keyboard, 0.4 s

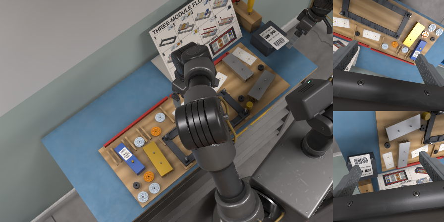R 409 1235 897, -32 95 -7, -61 -26 -75, 110. L -16 1087 586, 0 100 0, -65 0 -76, 110. Base. Camera 1499, -8 90 43, 100 9 0

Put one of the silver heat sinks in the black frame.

R> a35 f63 s35 k2 q15 j5
